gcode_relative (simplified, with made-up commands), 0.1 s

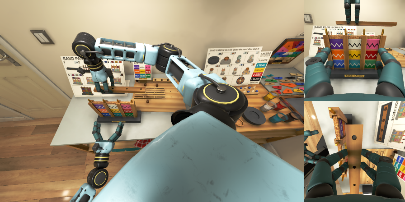R 511 -171 255, 0 -1 -100, 65 -76 1, 25, tips 18 -21 130, 19 21 130, -19 21 130, -19 -21 130. L 398 -54 149, 65 -75 9, -75 -66 0, 110, tips 19 63 131, 19 -63 131, -19 -63 131, -19 63 131. Base. Head -49 55. Camera 101 -54 659, 37 -43 -82, -75 -66 0

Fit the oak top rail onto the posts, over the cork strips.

T1 G91 G1 X1.1 Y11.5 Z-1.6 A0.0 B0.0 C0.0 S10.5
T2 G91 G1 X0.1 Y0.4 Z0.0 A0.0 B0.0 C0.0 S109.6
